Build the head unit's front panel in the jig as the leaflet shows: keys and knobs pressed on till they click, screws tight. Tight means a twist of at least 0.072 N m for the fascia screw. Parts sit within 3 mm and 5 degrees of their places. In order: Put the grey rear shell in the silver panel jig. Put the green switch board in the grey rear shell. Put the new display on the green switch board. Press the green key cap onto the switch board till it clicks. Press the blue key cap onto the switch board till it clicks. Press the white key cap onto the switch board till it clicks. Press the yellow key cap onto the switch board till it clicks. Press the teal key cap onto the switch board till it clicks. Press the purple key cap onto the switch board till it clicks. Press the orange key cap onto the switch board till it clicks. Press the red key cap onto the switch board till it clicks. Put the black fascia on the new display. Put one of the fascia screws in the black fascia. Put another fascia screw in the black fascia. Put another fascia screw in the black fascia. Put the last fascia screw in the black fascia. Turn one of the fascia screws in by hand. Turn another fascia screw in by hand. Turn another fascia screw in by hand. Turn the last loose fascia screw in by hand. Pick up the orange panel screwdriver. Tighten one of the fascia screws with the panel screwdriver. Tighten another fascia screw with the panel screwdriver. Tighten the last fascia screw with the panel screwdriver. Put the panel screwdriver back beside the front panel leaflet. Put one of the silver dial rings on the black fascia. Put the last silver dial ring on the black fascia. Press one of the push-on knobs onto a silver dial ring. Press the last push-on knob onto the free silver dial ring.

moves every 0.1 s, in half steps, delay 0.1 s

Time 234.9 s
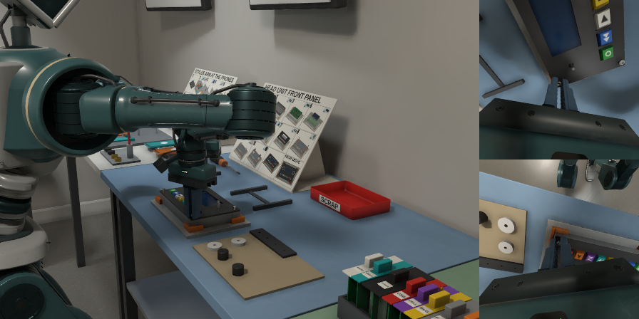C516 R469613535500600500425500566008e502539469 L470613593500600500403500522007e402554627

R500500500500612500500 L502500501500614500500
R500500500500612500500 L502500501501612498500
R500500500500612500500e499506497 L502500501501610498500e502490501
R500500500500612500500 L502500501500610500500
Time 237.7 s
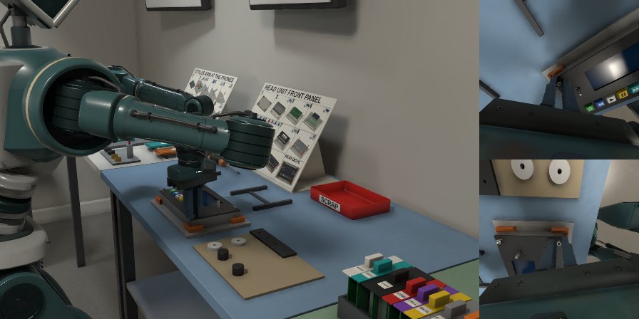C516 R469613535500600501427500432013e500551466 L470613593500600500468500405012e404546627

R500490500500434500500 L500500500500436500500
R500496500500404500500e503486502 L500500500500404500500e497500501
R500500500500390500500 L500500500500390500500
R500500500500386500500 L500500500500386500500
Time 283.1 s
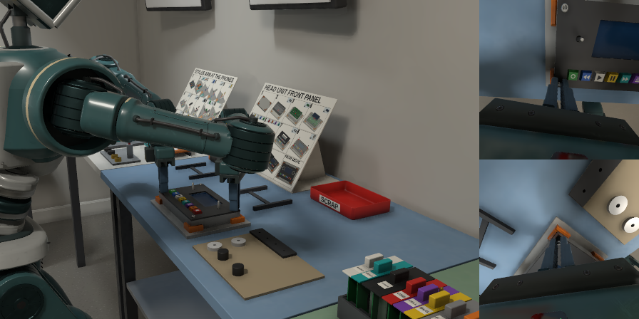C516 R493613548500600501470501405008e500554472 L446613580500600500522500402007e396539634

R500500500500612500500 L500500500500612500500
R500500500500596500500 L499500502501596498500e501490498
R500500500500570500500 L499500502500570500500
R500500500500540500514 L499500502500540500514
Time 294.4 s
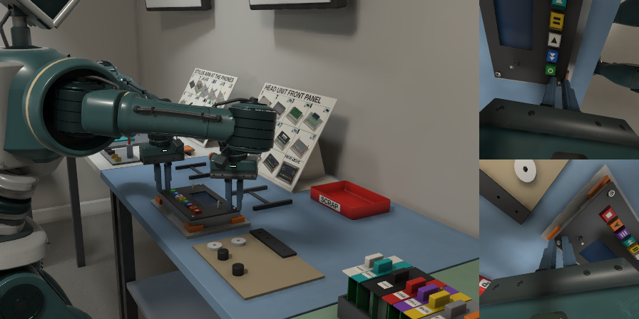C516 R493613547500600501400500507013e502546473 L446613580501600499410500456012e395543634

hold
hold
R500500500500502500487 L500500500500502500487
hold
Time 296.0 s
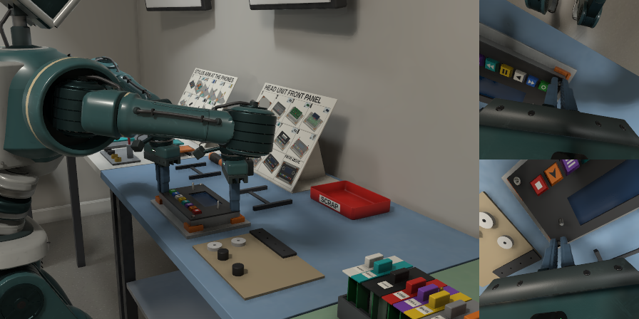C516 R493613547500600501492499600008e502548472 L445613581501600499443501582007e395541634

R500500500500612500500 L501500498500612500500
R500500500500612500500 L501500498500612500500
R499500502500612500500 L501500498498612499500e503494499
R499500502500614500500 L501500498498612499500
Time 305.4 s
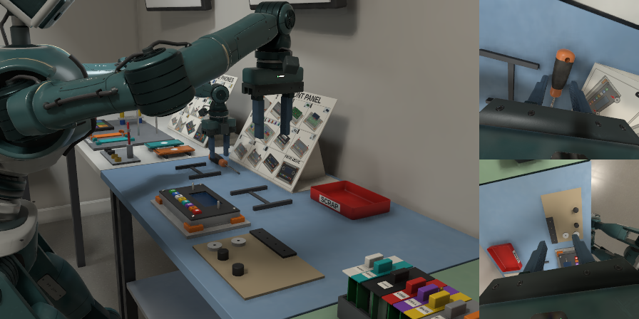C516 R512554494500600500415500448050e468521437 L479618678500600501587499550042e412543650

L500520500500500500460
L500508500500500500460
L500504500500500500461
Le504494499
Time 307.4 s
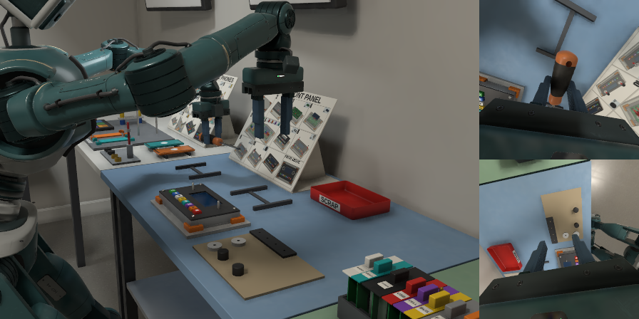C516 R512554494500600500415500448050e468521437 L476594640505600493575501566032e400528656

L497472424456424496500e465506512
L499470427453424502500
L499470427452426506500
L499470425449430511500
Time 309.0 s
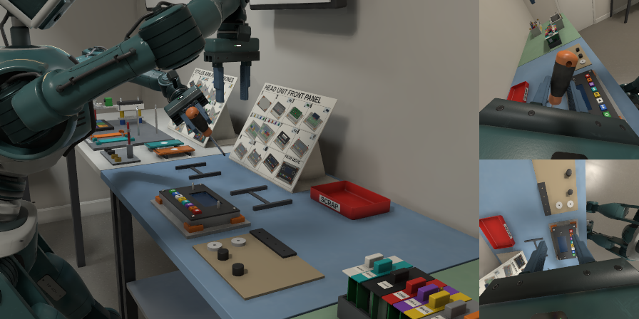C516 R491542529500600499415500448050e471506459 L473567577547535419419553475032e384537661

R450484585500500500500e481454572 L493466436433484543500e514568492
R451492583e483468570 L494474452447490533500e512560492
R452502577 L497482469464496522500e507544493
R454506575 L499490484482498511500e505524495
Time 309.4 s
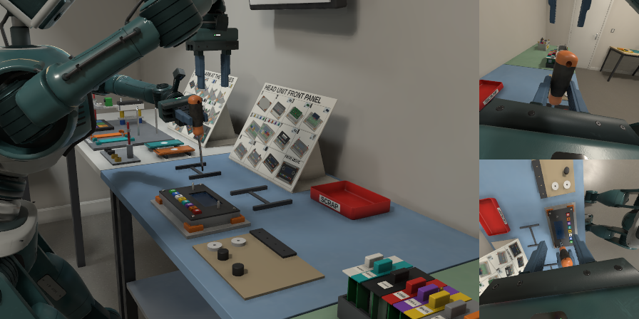C516 R480538548501600499414500448050e468498475 L472560564551511414414508450032e386550659

R457508572 Le500512498
R466504555
R478502535
R491502517 L500500498
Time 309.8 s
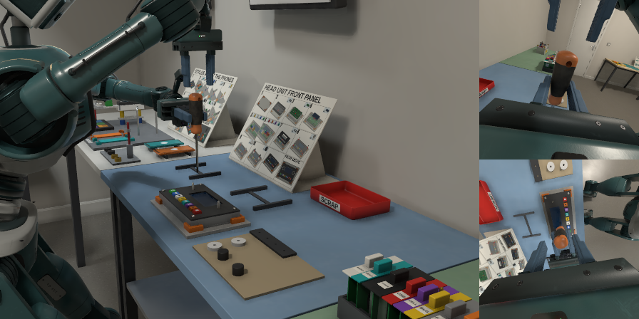C516 R471540562501600499415500448050e466497488 L471559562551506414414500449032e387553659

R497502508
hold
hold
hold
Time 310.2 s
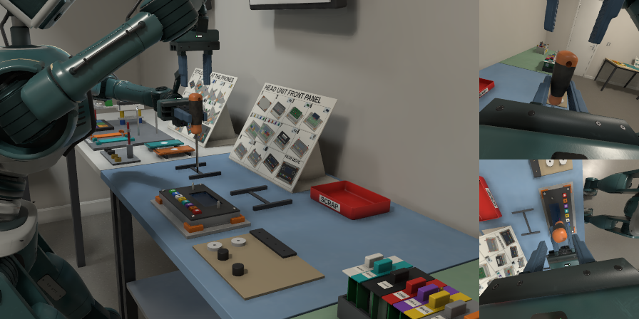C516 R469540564501600500415500448050e465497490 L472559562551506414414500449032e387553659

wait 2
R500506500500500500494
R498514500502500500500
R498528498
R500540498
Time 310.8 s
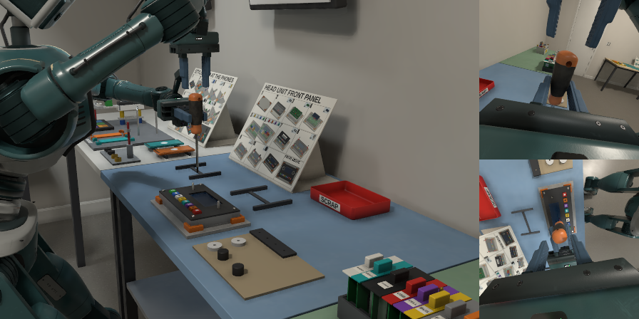C516 R469542564500600500415501448044e466498490 L472559562551506414414500449032e387553659

R500546500
R498548502
R498538500
R500524500
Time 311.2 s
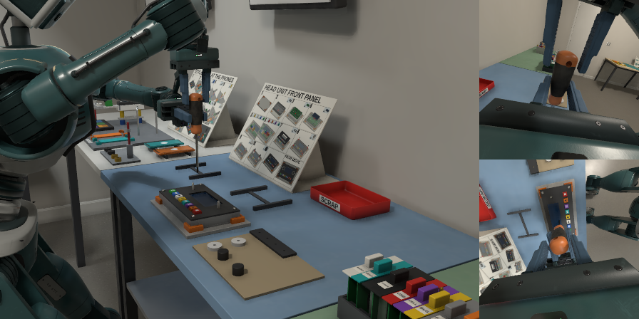C516 R469552564500600501415501448044e468501488 L472559562551506414414500449032e387553659

R500512500
hold
hold
R500498500502498500460
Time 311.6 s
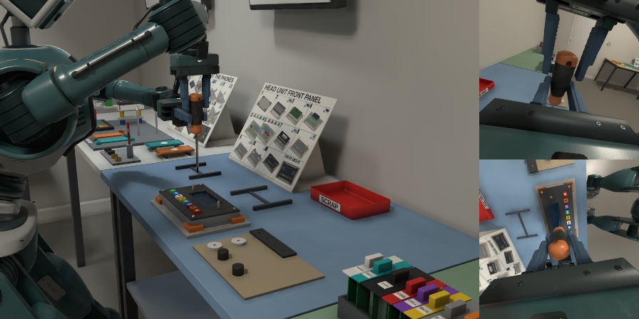C516 R469554564500600501415501448044e469503488 L472559562551506414414500449032e387553659

R500498500502498500460
R500500500500500500460
hold
hold
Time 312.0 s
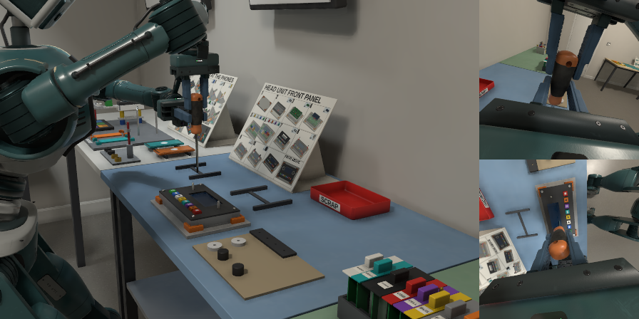C516 R469554564500600501415501448033e469503488 L471559562551506414414500449032e387553659

L500500500500500500500
hold
hold
L500500500500500500514
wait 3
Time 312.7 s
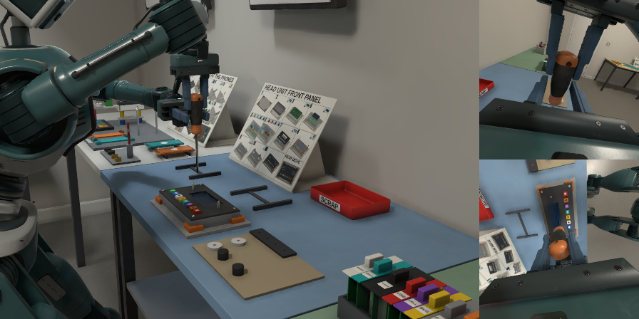C516 R469554564500600501415501448032e469503488 L471559562551506414414500449046e387553659

L497498506
L491498517e477510502
R502500498500492500500 L480498533e455516504
R505502497500476500500 L469498551e436508505
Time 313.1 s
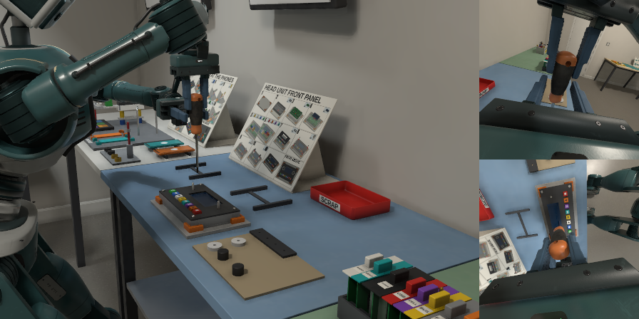C516 R469554564500600501415501447032e469503488 L470559565551506414414500449046e385554659

R509504494500450498500 L466506557502500502460e430498506
R516504489500424498500 L469526549509502506460e445494502
R521508485498408500500 L477554537517504509460e463496502
R521508485498402500500 L486582524524504512500e486498500
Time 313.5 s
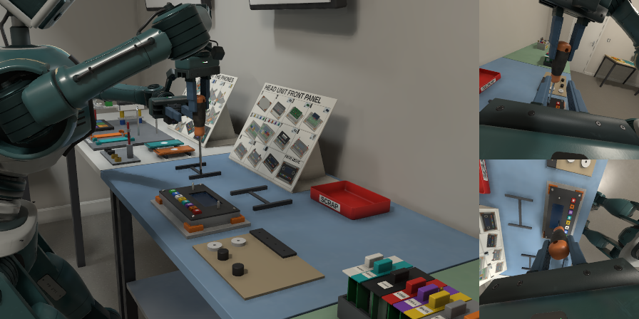C516 R472555563501600501446501416032e471505487 L463563576550512414414500450026e371554660

R521508485500400498500 L489600516530504515500
R519508483500400498500 L490604512531504518500
R519508483500400500500 L490604512531504518500
R521506485500398500500 L489604514531504518500
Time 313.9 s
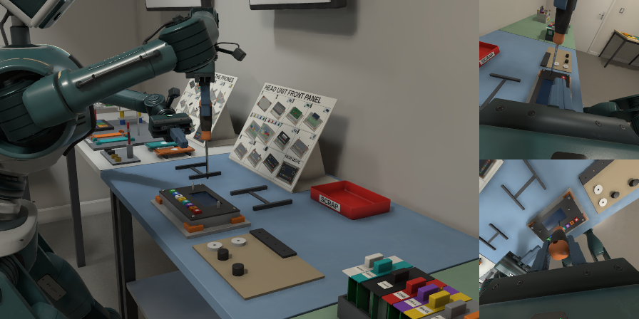C516 R476557559501600501516501401032e474511484 L461584579545535418412500452000e370554660

R522508488500400500500 L489596514528504515500
R521508485498400498500 L492584509518502511500
R521508483500398498500 L495570505511500506500
R519506485500400500500 L498554502
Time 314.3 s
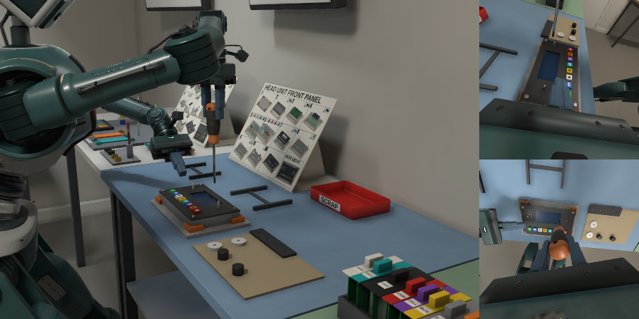C516 R481558556501600501579500439032e476516482 L459603582539553424411500454000e374557659

R519508485500398500500 L500542502
R521508485500400500500 L500528500
R521508485498400500500 L500520500
R521506485498398500500 L500512500
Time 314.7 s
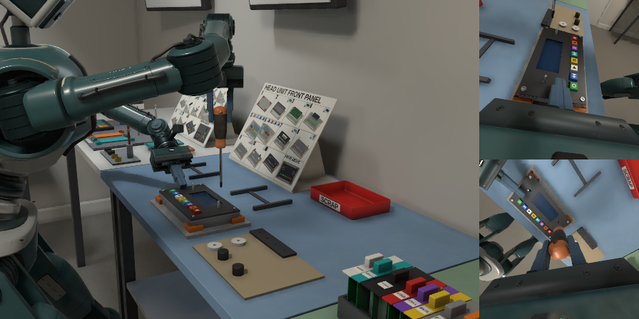C516 R485560553500600501600500509032e477520479 L459612582539554425411500454000e375560658

R521506485500398500500 L498510502
R521508485500400500500
R521508485500400500500
R521508487500402500500
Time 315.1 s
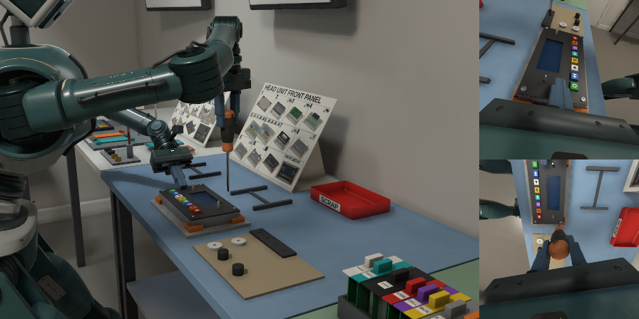C516 R489561550501600500567499574032e478524477 L459612582539553425411501454000e375561658

R518506489500414500500e499494492
R514504490500440500500e496478489
R507500495500464500500
R504500499500484500500
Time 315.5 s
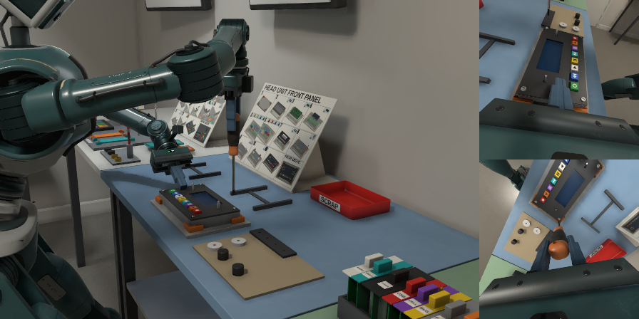C516 R493563547500600500519499598032e478523474 L459612582539553425411501454000e375561658

hold
hold
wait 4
R500508500500498500500
R500518500
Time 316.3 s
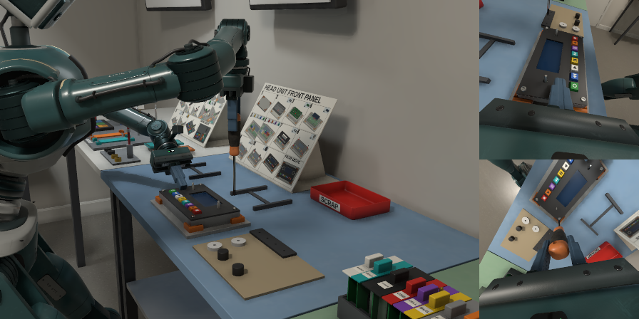C516 R493563547500600500515500599032e478523474 L459612582539553425411501454000e375561658

R500528500
R500534502
R500532500
R500524500
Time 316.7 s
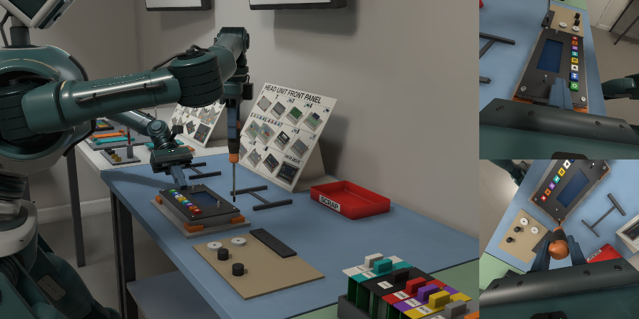C516 R493568547500600500514499599032e478525474 L459612582539553425411501454000e375561658

R500516500
R500510500498504500500
R502508500498524500500
R502508500500548502500
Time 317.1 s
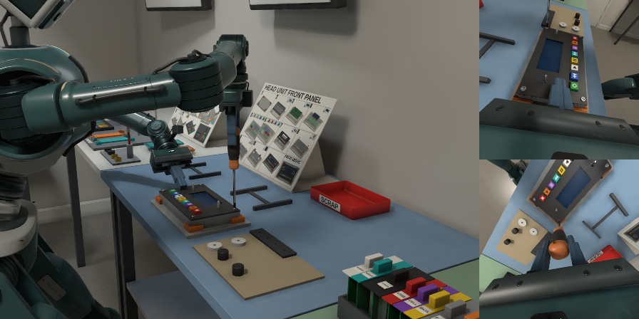C516 R492571547501600501515499599032e479527473 L459612582539553425411501454000e375561658

R502508498500570502500
R500508498500586500500
R500506498500594500500
R500506500498596502500
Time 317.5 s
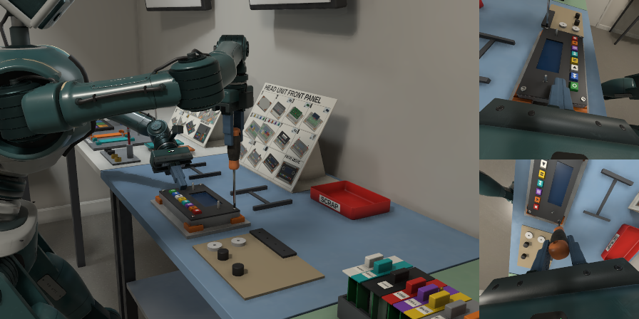C516 R493571547501600501558499581032e479526473 L459612582539553425411501454000e375561658

R502506500498596502500
R500506500498596502500e498488502
R500506498500598500500
R500506498500596500500
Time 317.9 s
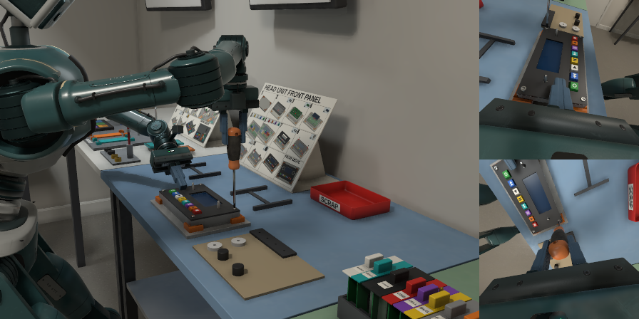C516 R493571547501600501597499524032e478525473 L459612582539553425411501454000e375561658

R500506498500596502500
R502506500498598502500
R500506500498596502500
R500506500498596502500
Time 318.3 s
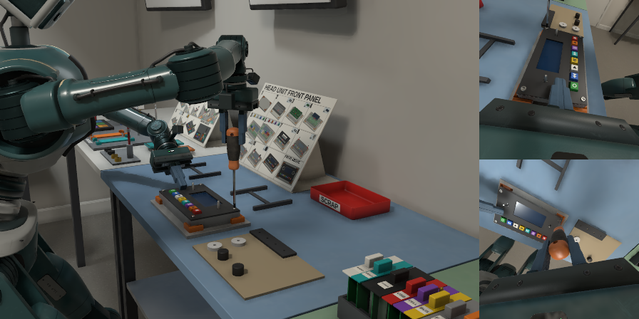C516 R493571547501600501589499455032e478523473 L459612582539553425411501454000e375561658

R500506498500598502500
R500506500500598502500
R500506500500596502500e497486504
R500506500500596502500
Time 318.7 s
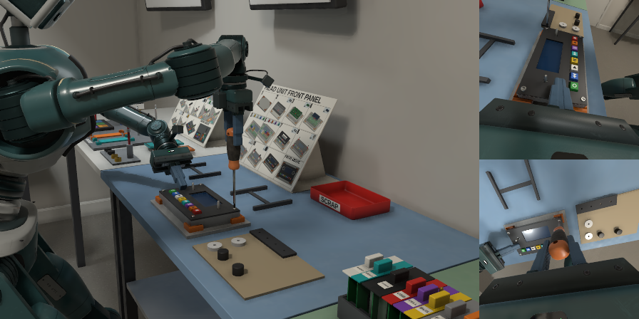C516 R493571547501600501538500408032e478521473 L459612582539553425411501454000e375561658

R500506500500598502500
R500506500500594502500
R500506502500582502500
R500506500500564502500
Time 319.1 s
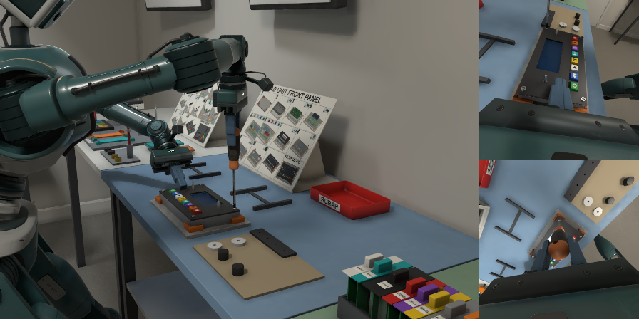C516 R493571547501600500470501405032e477518473 L459612582539553425411501454000e375561658

R500506500500538502500
hold
hold
R500504500500480502500
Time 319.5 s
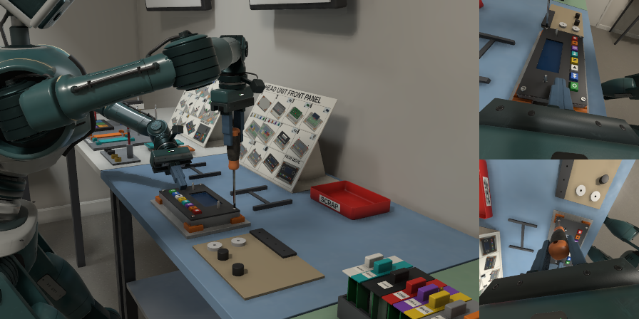C516 R492571547502600500444501417032e477518473 L459612582539553425411501454000e375561658

R500502500500460502500
R500496500500468502500
R500486502
R498466502500492502500
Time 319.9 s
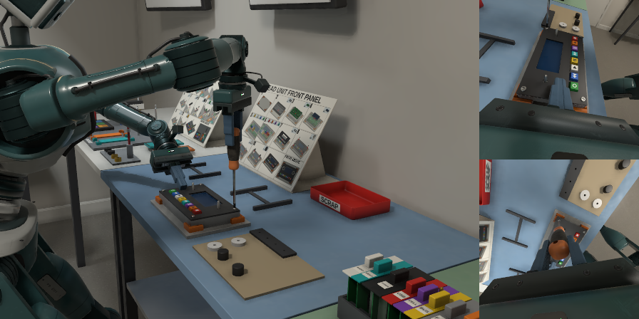C516 R493571547501600500460501408032e477518473 L459612582539553425411501454000e375561658

R495452505498484500500
R488462510498460500500
R478478519500432500500
R472492521500414500500
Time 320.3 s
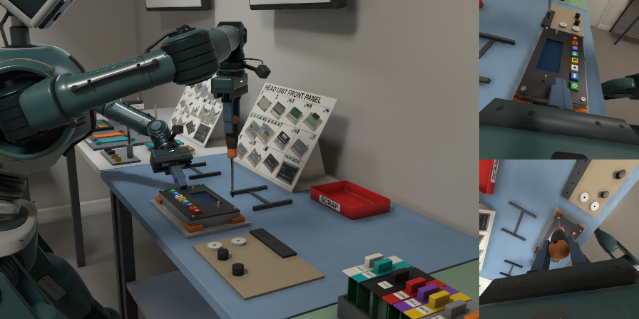C516 R491563548501600500475500403032e476515474 L459612582539553425411501454000e375561658

R468498523500404500500
R465500524500400502500
R465500524500400502500
R468500523500400500500
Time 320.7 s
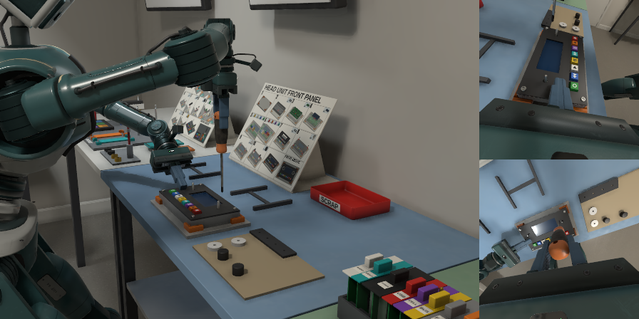C516 R484562553501600500542500409032e476517478 L459612582539553425411501454000e375561658

R468502523500400500500
R467502525500400500500
R467500525500400500500e498502524
R467500525500400500500
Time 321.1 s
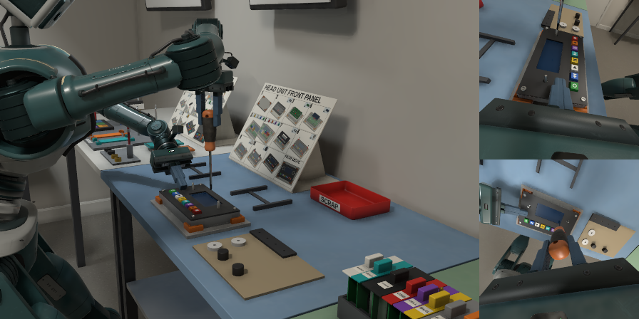C516 R477562558501600500592499462032e476519483 L459612582539553425411501454000e375561658

R465500524500398502500
R468502523500400502500
R468500523500400500500
R468500523500400500500
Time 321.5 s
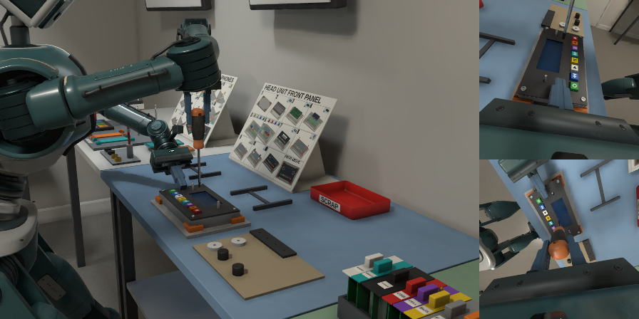C516 R469562563500600500594500535032e476520488 L459612582539553425411501454000e375561658

R467500525500400502500
R467502525500400502500
R467502525500400500500
R465500524500398500500e489492527
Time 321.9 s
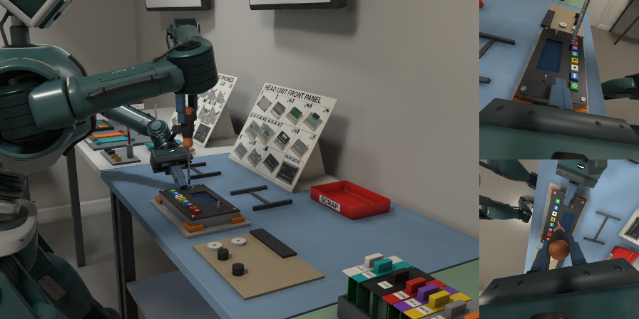C516 R462563568500600500545500589032e475522495 L459612582539553425411501454000e375561658

R466500522500398500500e488482522
R468500523500400500500e487490526
R467500525500400502500e488502530
R467500525500400502500
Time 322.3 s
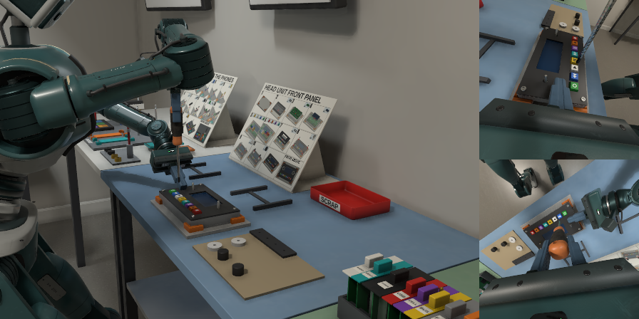C516 R455563573501600500472500596032e473521500 L459612582539553425411501454000e375561658

R468500523500400500500e487496528
R468500523500400500500e483484525
R470500523500406500500
R476500518500428500500
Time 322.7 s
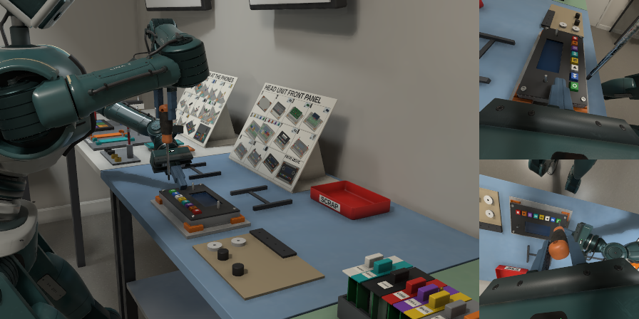C516 R447563578500600500414500552032e470520507 L459612582539553425411501454000e375561658

R484500511500452500500
R493500505500476500500
R498500502500490500500
hold
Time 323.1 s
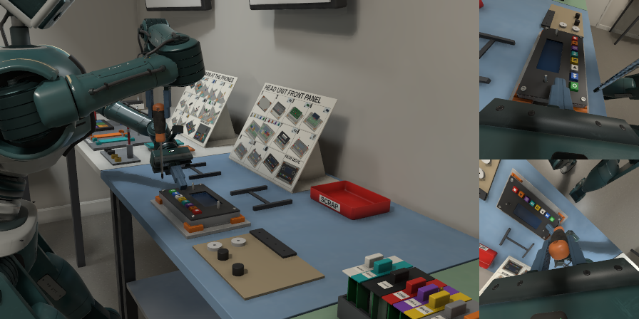C516 R443563580501600500401501515032e468521510 L459612582539553425411501454000e375561658

hold
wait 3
R502508502
R504518503
R504530503
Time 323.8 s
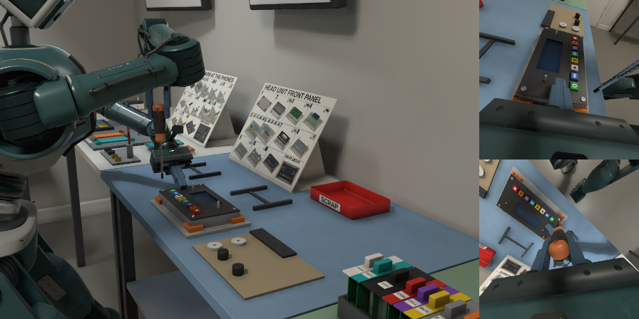C516 R443563580501600500401501514032e468521510 L459612582539553425411501454000e375561658

R504536501
R502534500
R500526500
R500516502
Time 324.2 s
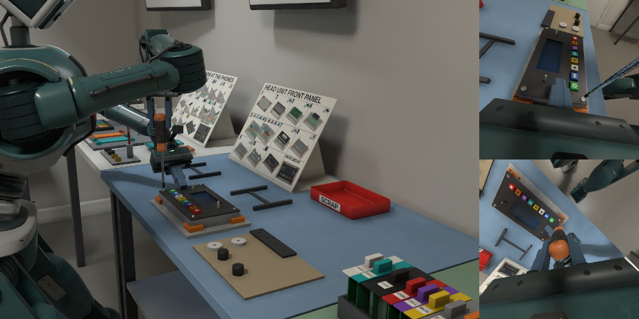C516 R444570581501600500401501514032e469524510 L459612582539553425411501454000e375561658

R502510500500504500500
R502512500500524500500
R502512500500548500500
R502512500500570500500
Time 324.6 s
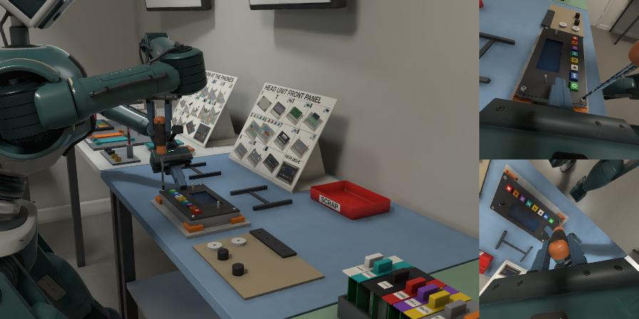C516 R444571581500600500402500521032e469525510 L459612582539553425411501454000e375561658

R502512500500586500500
R502510500500594500500
R502510500500596500500
R502510500500596500500
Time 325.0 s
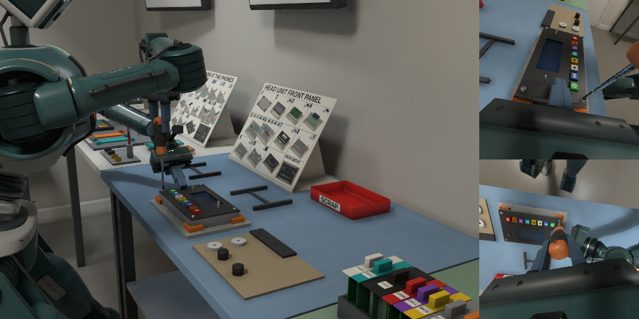C516 R444571581500600500431500572032e469523509 L459612582539553425411501454000e375561658

R502510500498598500500
R502510500498596500500
R502510500498596500500e496484499
R502508500500596500500e496482497
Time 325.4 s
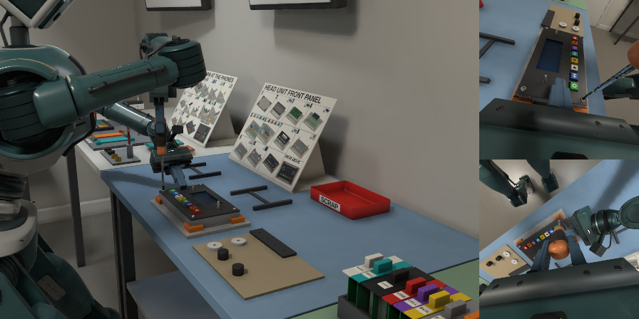C516 R444571581500600500494500600032e469521509 L459612582539553425411501454000e375561658

R502508500498598500500
R502508500498596500500
R502508500498596500500
R500508498498596500500
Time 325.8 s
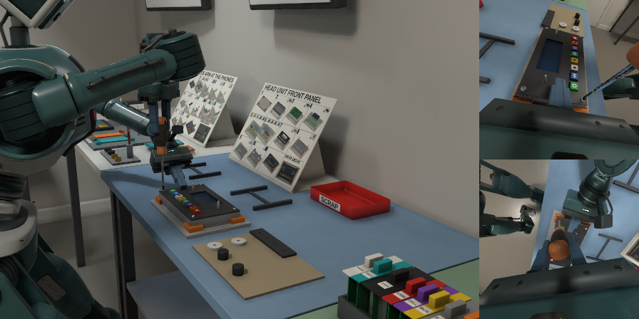C516 R444572581500600500561500579032e468517509 L459612582539553425411501454000e375561658

R500508498498598500500
R500508500498598500500
R500508500498596500500
R500508500498596500500
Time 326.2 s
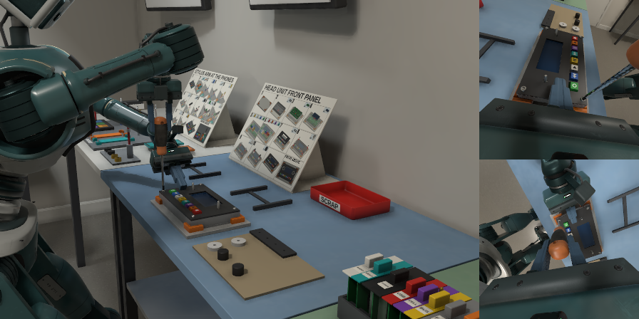C516 R444572581500600501598500521032e467514508 L459612582539553425411501454000e375561658

R500508500498594500500
R500508500498582500500
R502508500500564500500
R502508498500536500500
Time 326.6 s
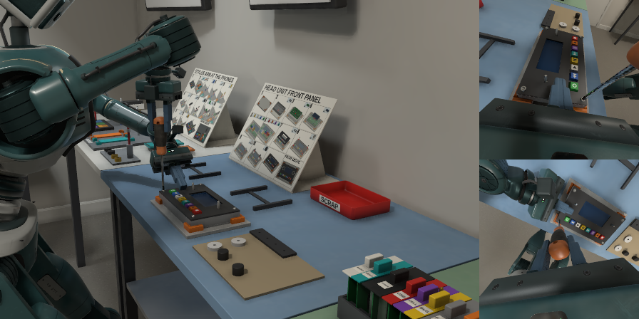C516 R444572581501600501590500457032e465510508 L459612582539553425411501454000e375561658

hold
R500508500498506500500
hold
hold
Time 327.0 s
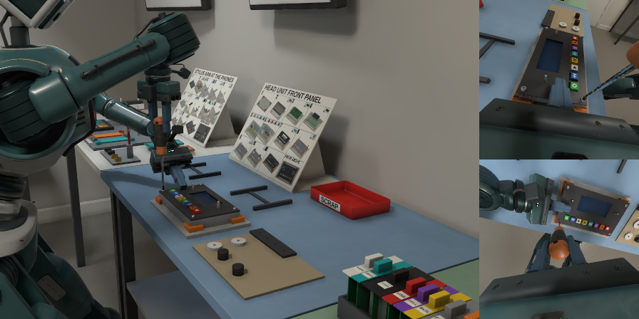C516 R444572581501600501582500443032e465509508 L459612582539553425411501454000e375561658

R502506500498478502500
R502504500498460502500e502504500
R500498500500470500500
R500488498500488500500
